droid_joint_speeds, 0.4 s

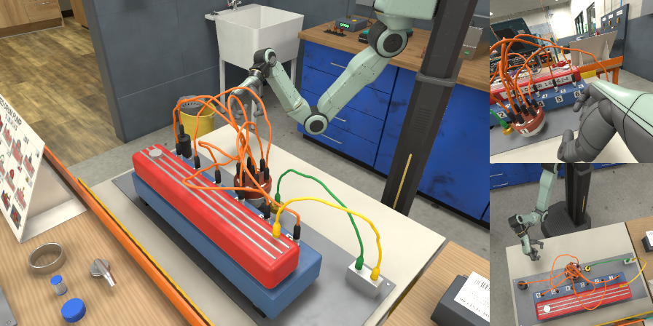R joints -32 29 119 48 -104 32, 403 449 991, -54 49 -68, 67 74 0, 27, tips 22 25 129, 22 88 131, 8 52 89, -14 48 79. Torso joints 489. Base. Camera -174 1406 1618, 42 -69 -59, -85 -52 -1

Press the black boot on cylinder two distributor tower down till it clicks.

done
